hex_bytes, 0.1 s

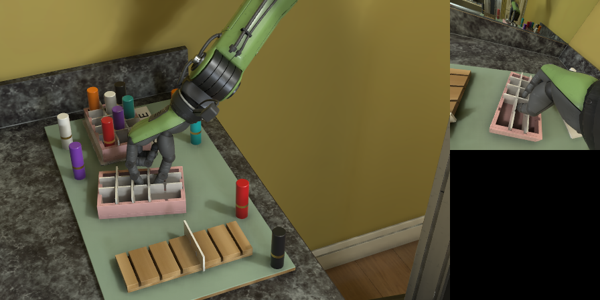R -132 766 913, -7 97 -25, -100 -6 6, 7, tips 15 31 125, 16 63 125, 6 44 73, -10 40 65. Base. Camera 814, 0 61 79, 100 0 0

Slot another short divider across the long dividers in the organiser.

8038057E8800800800EDA800800800800800800800800800800800800800800800
